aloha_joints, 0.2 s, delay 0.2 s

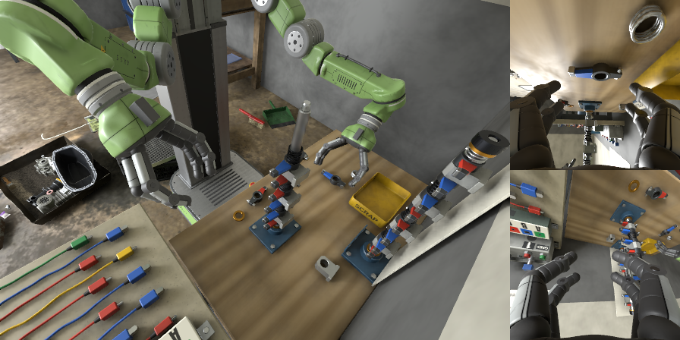R joints 43 -27 64 90 85 -130 -91, 469 -357 989, 62 24 -75, -37 93 -1, 50, tips 19 -33 147, 18 33 147, -18 33 147, -18 -33 147. L joints 4 2 43 40 75 -105 -151, 541 63 770, 4 -67 -74, 100 6 0, 101, tips 18 58 147, 18 -59 146, -18 -59 147, -18 58 147. Torso joints 695. Base. Camera 694 -448 1285, -46 48 -75, 68 73 5
[0.075, 0.036, 0.749, 0.702, 1.315, -1.838, -2.628, 0.80, 0.018, 0.058, 0.147, 0.018, -0.059, 0.146, -0.018, -0.059, 0.147, -0.018, 0.058, 0.147, 0.759, -0.464, 1.118, 1.576, 1.486, -2.266, -1.586, 0.40, 0.019, -0.033, 0.147, 0.018, 0.033, 0.147, -0.018, 0.033, 0.147, -0.018, -0.033, 0.147, 0.695, 0.000, 0.000, 0.000]

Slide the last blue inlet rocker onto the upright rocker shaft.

[0.073, 0.057, 0.711, 0.689, 1.301, -1.806, -2.662, 0.71, 0.018, 0.050, 0.147, 0.018, -0.051, 0.146, -0.018, -0.052, 0.147, -0.018, 0.051, 0.147, 0.758, -0.464, 1.118, 1.576, 1.486, -2.266, -1.585, 0.40, 0.019, -0.033, 0.147, 0.018, 0.033, 0.147, -0.018, 0.032, 0.147, -0.018, -0.033, 0.147, 0.695, 0.000, 0.000, 0.000]
